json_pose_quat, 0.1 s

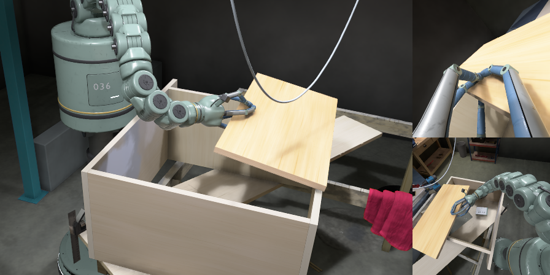R 522 354 1143, -18 97 -14, -9 -16 -98, 25, tips 0 -1 189, 7 -2 192, 16 23 190, -16 22 190, -7 -2 192. Camera 1615 -342 1753, -78 39 -49, 42 91 5
{"arm": {"position": [0.522, 0.354, 1.143], "rotation": [0.649, -0.754, -0.025, 0.098], "gripper": 0.025, "thumb": [0.000, -0.001, 0.189], "index": [0.007, -0.002, 0.192], "middle": [0.016, 0.023, 0.190], "ring": [-0.016, 0.022, 0.190], "little": [-0.007, -0.002, 0.192]}}

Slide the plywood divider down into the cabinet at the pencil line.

{"arm": {"position": [0.531, 0.361, 1.192], "rotation": [0.642, -0.757, 0.000, 0.125], "gripper": 0.050, "thumb": [0.000, 0.035, 0.167], "index": [-0.046, 0.015, 0.152], "middle": [-0.018, -0.023, 0.160], "ring": [0.018, -0.023, 0.161], "little": [0.045, 0.015, 0.152]}}
